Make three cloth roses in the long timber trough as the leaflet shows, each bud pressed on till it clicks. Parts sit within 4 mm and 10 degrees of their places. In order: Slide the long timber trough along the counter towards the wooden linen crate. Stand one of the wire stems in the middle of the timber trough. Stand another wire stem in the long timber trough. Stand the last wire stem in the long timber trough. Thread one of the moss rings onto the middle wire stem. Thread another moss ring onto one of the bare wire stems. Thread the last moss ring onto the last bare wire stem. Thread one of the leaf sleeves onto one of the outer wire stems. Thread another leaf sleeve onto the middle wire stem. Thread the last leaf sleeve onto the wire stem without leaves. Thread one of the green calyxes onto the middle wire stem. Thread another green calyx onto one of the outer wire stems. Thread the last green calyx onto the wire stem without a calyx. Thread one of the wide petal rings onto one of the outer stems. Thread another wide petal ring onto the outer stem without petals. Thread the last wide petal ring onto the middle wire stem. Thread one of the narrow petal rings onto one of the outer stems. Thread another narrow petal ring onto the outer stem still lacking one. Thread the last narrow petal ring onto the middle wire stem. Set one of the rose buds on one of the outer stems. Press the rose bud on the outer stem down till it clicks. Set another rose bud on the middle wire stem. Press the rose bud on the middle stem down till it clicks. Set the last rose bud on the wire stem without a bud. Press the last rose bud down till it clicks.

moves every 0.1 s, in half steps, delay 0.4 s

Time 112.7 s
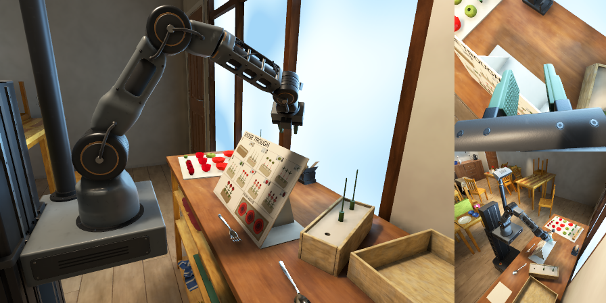C517 R549546470523571567594501466036e462479410

B441500501
B449500501
B459500500
R502502501 B470500500
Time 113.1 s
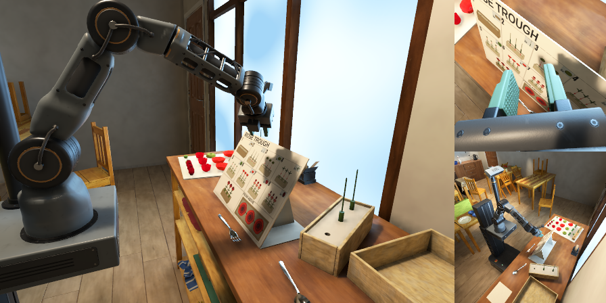C517 R523546460523570567594500467036e437479400

B483500500
B494500502
B500500506
B501500513
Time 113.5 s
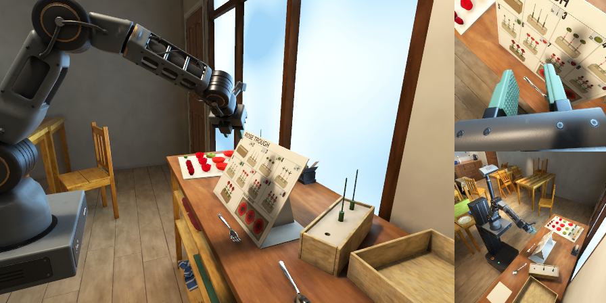C517 R506546453523570567594500467036e420479394

B501500523
R497498501 B500500533
B500500541
R499500502 B500500548
